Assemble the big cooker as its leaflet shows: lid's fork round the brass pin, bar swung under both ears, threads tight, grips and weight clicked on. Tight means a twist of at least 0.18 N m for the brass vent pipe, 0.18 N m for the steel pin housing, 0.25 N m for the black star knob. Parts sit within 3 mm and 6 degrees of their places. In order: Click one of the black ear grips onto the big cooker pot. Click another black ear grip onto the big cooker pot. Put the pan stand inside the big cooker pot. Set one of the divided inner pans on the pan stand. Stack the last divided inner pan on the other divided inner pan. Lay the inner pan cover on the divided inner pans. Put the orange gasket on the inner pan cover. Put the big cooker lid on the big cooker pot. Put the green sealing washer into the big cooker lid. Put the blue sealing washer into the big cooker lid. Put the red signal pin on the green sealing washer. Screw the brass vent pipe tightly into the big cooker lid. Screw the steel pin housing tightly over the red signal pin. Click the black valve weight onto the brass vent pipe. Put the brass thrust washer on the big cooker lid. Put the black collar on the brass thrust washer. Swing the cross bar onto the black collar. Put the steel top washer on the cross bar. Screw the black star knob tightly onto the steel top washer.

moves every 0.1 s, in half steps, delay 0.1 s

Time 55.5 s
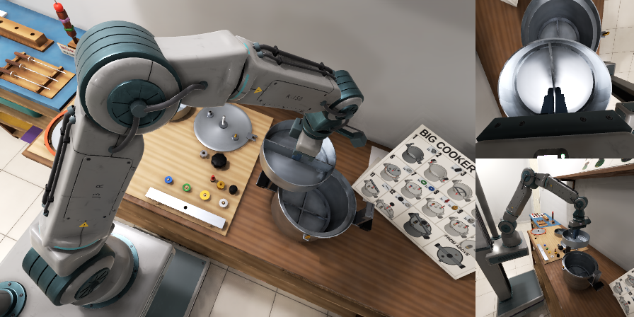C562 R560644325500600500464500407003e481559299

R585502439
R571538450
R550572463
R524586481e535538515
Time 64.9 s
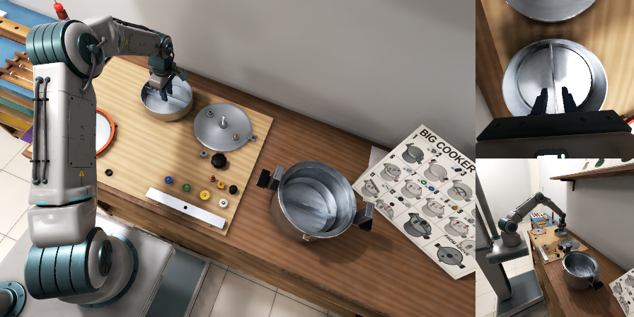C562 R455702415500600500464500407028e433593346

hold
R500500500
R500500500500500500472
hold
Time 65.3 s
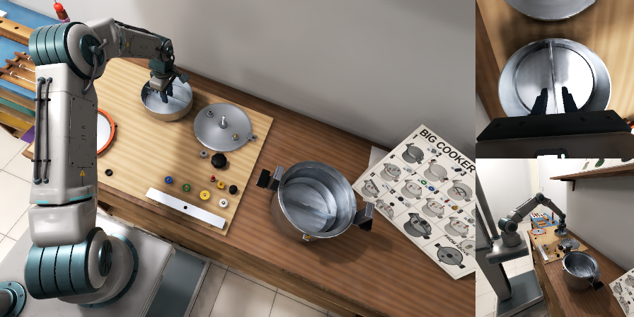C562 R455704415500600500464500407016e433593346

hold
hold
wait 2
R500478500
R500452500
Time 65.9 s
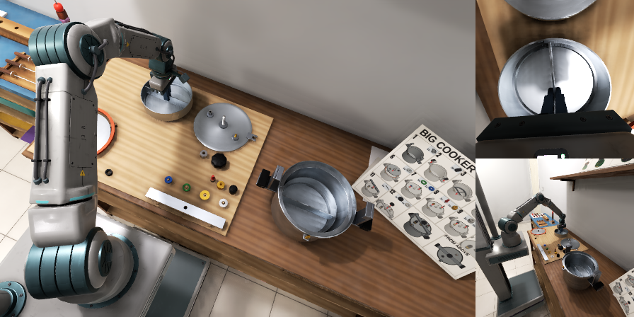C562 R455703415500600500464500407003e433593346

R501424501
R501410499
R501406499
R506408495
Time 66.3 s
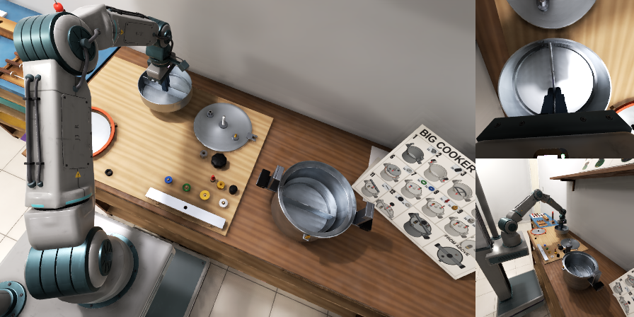C562 R455686415500600500464500407003e432584341

R519414483
R537422469
R556438452
R570454440
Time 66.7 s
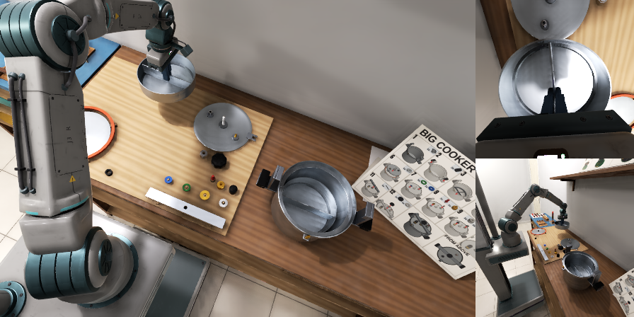C562 R462670409500600500464500407003e435574333

R579468432
R582476429
R583480431
R580480431
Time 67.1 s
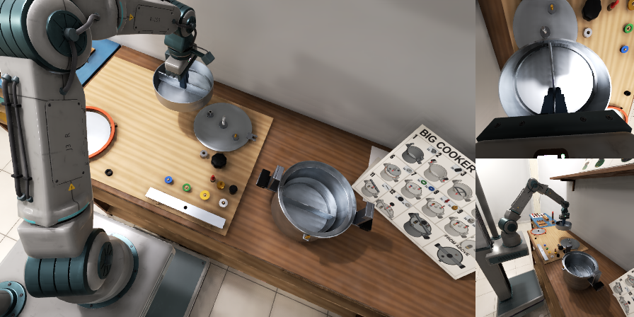C562 R479665395500600500464500407003e442565325

R580480431
R582480429
R583480431
R582478432
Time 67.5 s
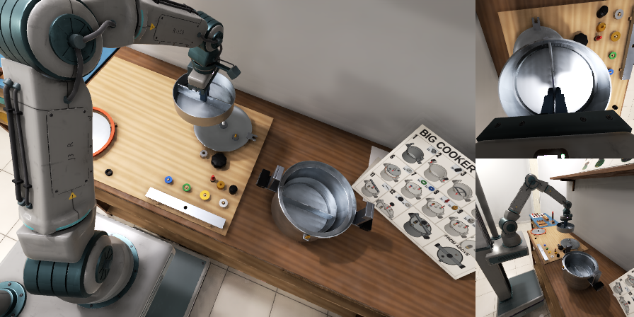C562 R497661380500600500464500407003e449560318

R580478431
R580480431
R582480429
R582480429
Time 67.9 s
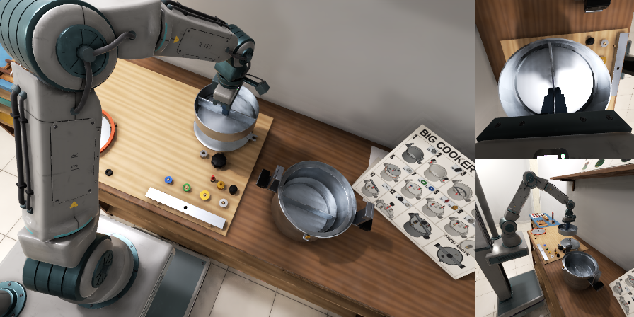C562 R514657366500600500464500407003e457557312

R582480429
R580480431
R582478432
R582478432
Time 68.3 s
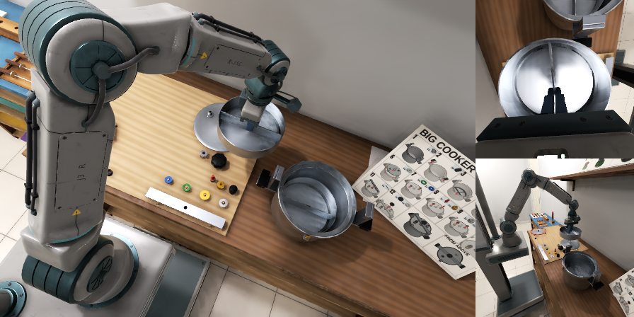C562 R531653351500600500464500407003e464556308

R580480431e536508489
R580480431
R580480431500500500500
R583480431
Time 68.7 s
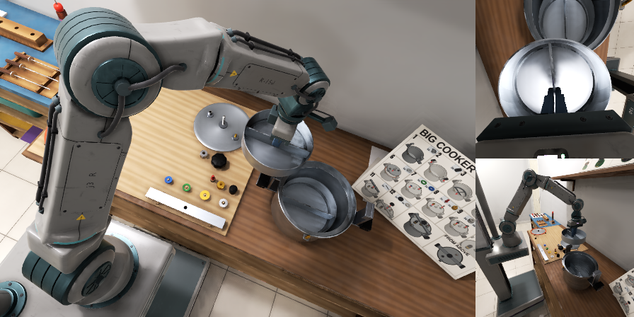C562 R548649337500600500464500407003e473558305

R583480431
R582482432
R580486431
R579498432
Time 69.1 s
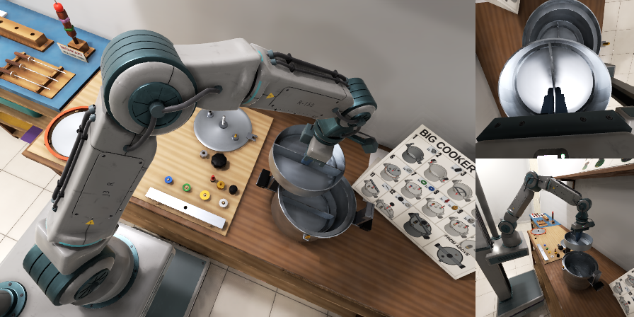C562 R566646322500600500464500407003e484562302

R571526439
R558556451
R536572471
R513572488
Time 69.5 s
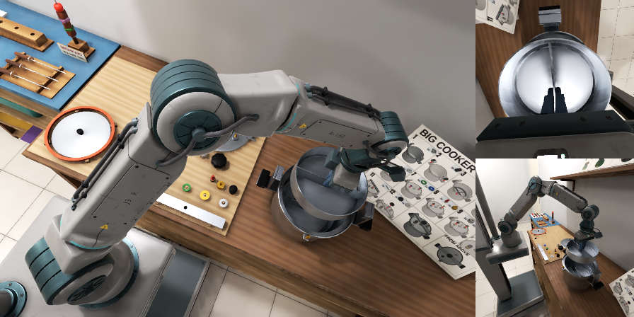C562 R578656311500600500464500407003e495569300

R501554499
R499532499
R499512499
hold
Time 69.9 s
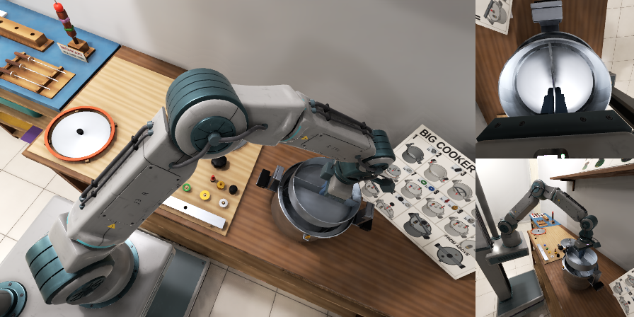C562 R579665311500600500464500407003e498572302

hold
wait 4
R500506500
R500516500501500501500
R500534500
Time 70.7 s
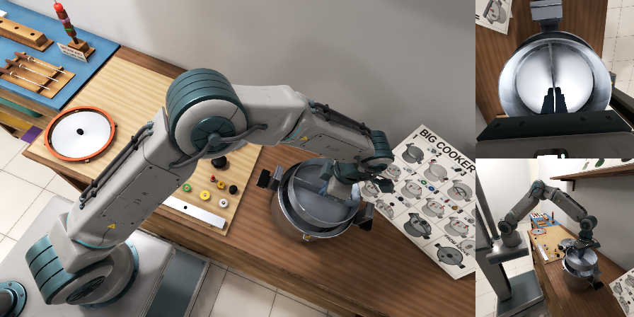C562 R578666311500600500464500407003e498573302

R500548500
R499568501
R500580500
R500576500
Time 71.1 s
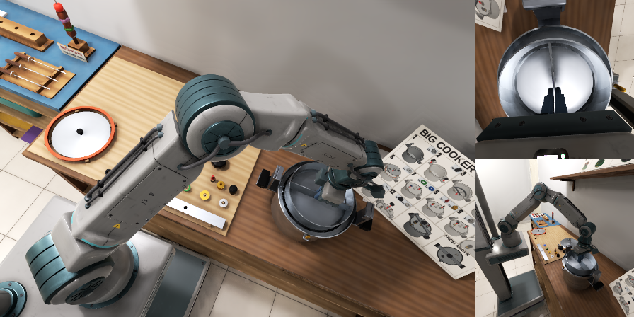C562 R579678311499600500464500407003e502578304

R500560500
R500538500
R499522499
R500508500
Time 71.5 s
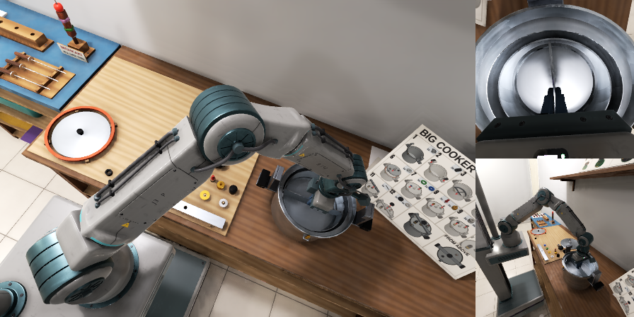C562 R579690311499600500464500407003e506583305

hold
R499500501
hold
R499502501501500501515
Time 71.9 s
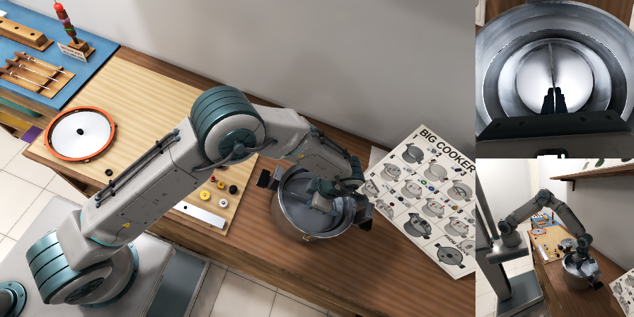C562 R579690311500600500464500407003e505583305

R499502501501500501512
hold
hold
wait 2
R500476500
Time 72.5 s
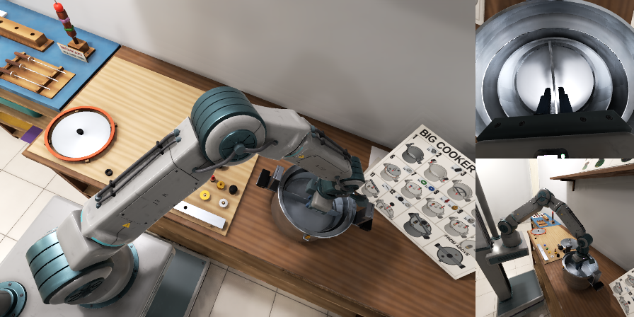C562 R579691311499600501464500407015e506583305

R500448500
R499424499
R499414499
R501410499
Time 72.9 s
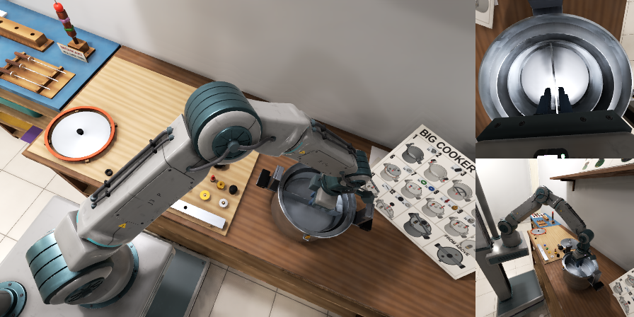C562 R578679311500600501464501407015e501576303

R500408500
R491410502
R480414507500498500503
R452432516500486500500
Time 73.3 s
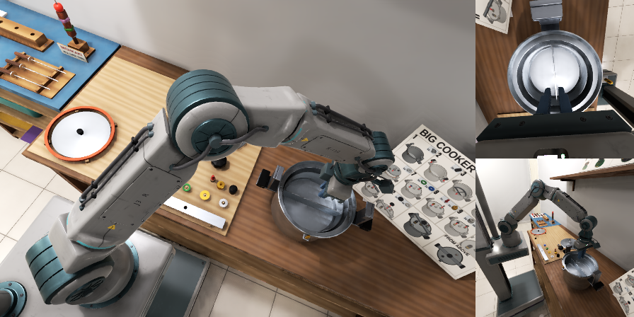C562 R577660312500600501464501407015e495569300

R427452523500472500500e435448497
R408480529499464501503
R401504533499462501505
R398520533500462500500
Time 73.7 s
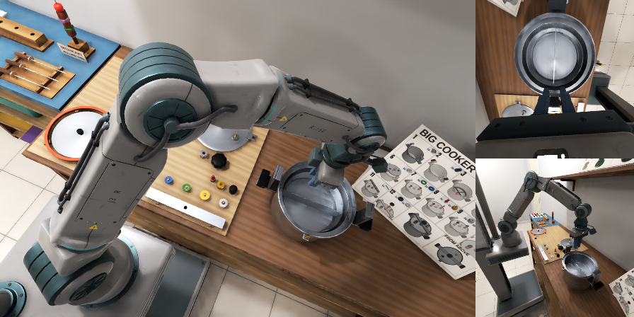C562 R562652317500600500483500401023e481558299

R398522533500462500503
R396522534500464500500
R398522533499464501500
R398522533499464501500
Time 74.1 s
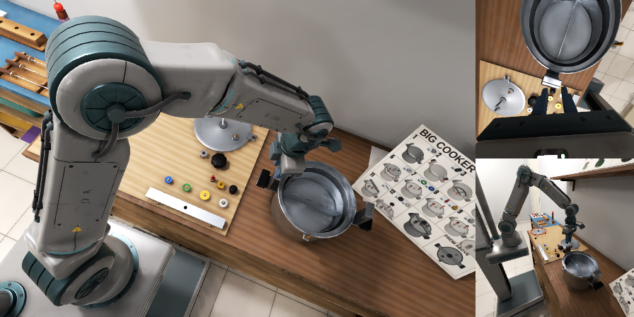C562 R540657324500600500511500401026e469551295

R398522533500464500505
R398522533501464501500
R398522533501464501503
R398522533500464500500
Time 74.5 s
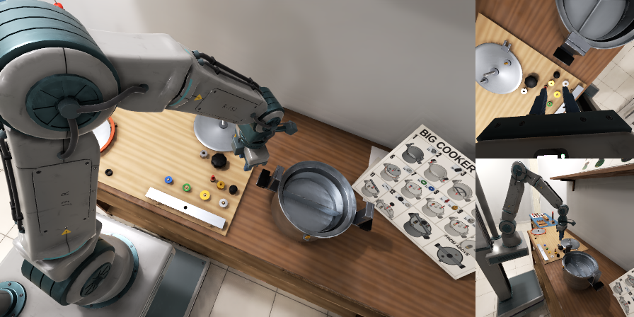C562 R518661331500600500536500407034e460548292

R398522533500464500500
R398522533499464501500
R401522533499462501504
R398524533500462500500
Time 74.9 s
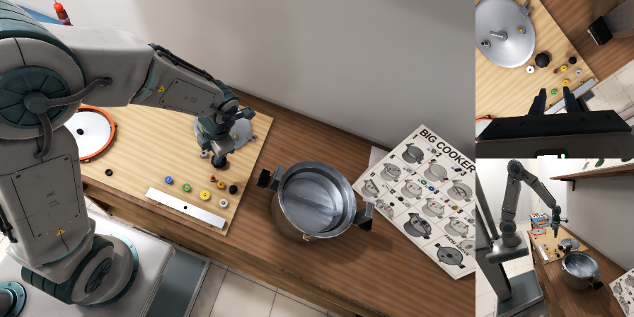C562 R497666337500600500560500420038e453546291

R398524533500464500500
R399522531501464501500
R401522533501464501500
R399522531500464500500
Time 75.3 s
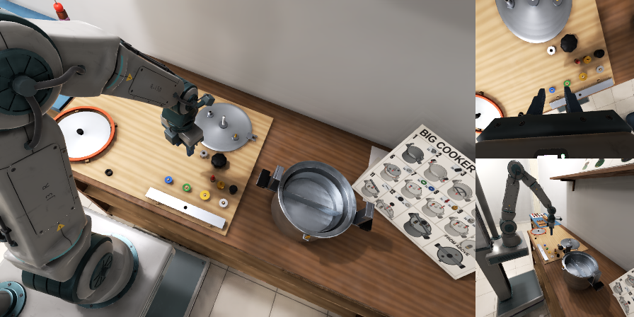C562 R475671344500600500579500439038e448546293

R398522533500464500500
R398522533500464500500
R399522534501464501500
R399522534501464501500
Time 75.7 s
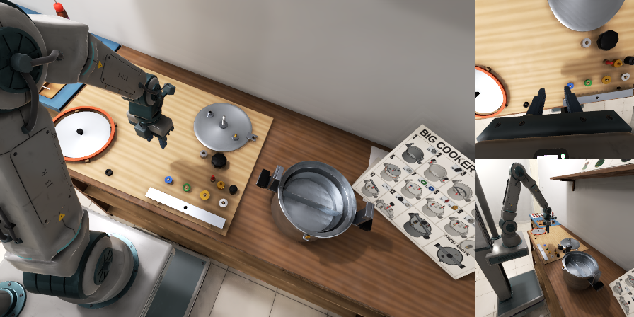C562 R454676351501600500592499462038e442548299

R399522534500464500500
R399522534500464500500
R398522533500464500500
R399522531501464501500
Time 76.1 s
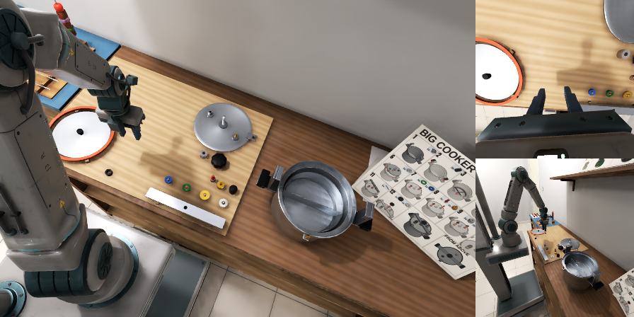C562 R432681358501600500599499487038e435552307

R398522533500462503500
R399522534500462500500
R399524534500464500500
R401524533501464501500
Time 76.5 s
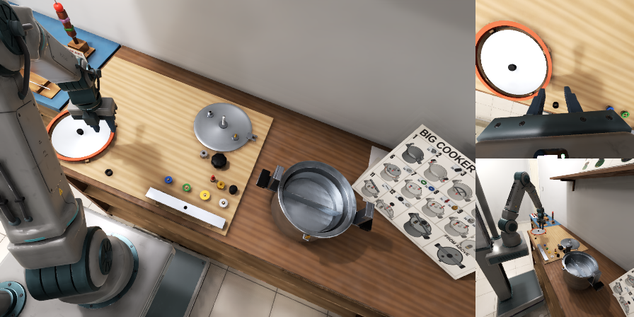C562 R410685365501600500599499515038e426558315

R405522532501462501500
R416522527500466500500
R431524522500474500500
R455522516501486501500
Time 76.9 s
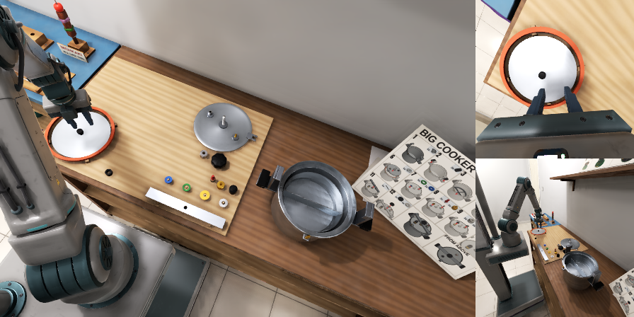C562 R391690371501600499592500539038e418565322

R475520509501494501500
R490512504
hold
hold
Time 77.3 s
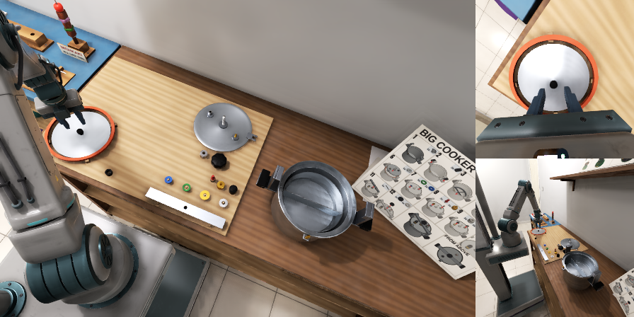C562 R386694373500600500590500543038e416568324

hold
hold
hold
hold
R499514499
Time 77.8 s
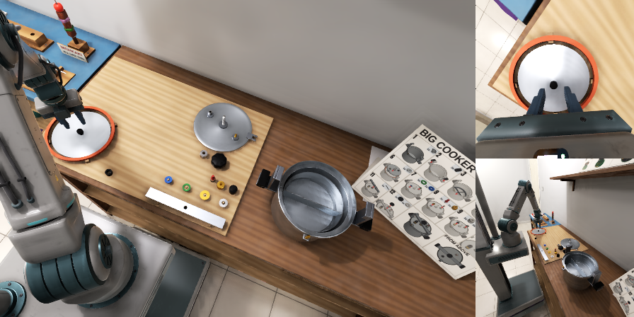C562 R386694373500600500590500543038e416568324

R497530497
R497544497
R499548499
R500540500
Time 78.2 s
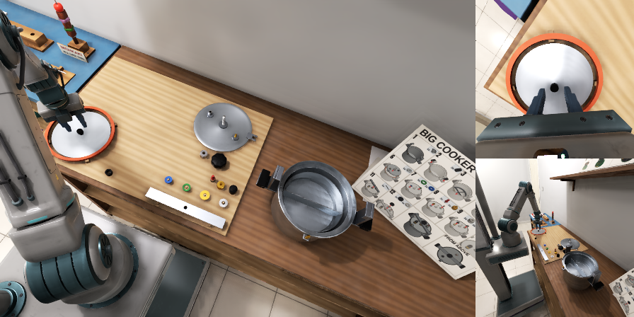C562 R386701372500600500590500543038e414572328

R500526500
R500512500
hold
hold
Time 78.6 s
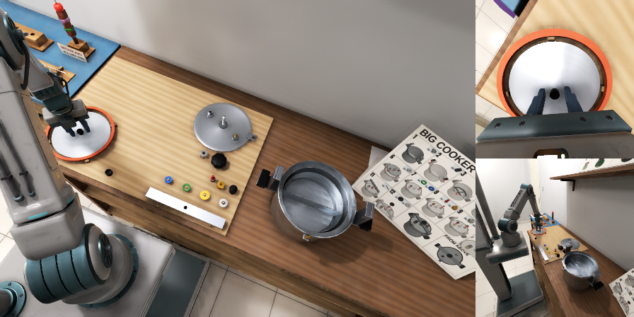C562 R386706372500600500590500543038e413575330

R500498500500500500462
hold
hold
hold
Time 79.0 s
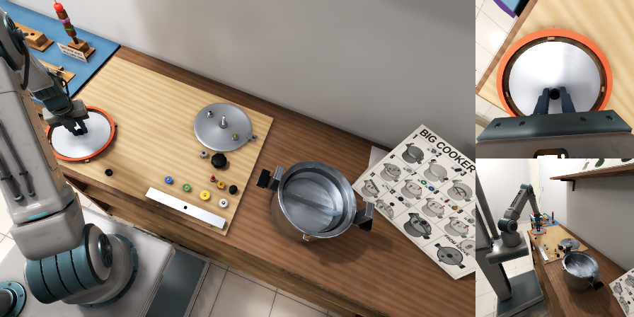C562 R386706372500600500590500543019e413574330

hold
hold
R501478499
R501452499
R500426500
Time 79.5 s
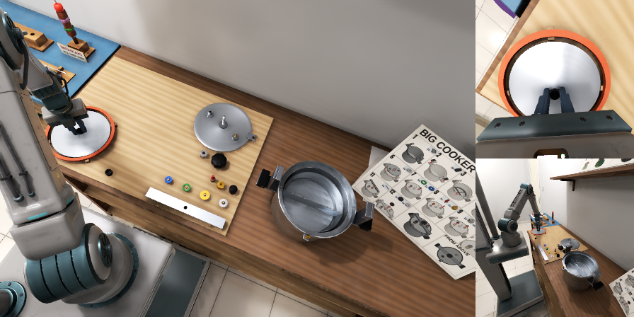C562 R386701372500600500590500543019e414572327

R503416497
R523418493500504500500
R548428484500510500500
R575446476500518500500
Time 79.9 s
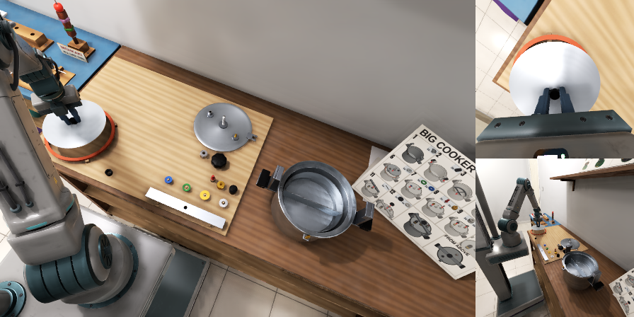C562 R391685371500600500592500540019e420561318

R591460469499524499500
R599470467497528500500
R599474467499526501500
R602478467500526500500
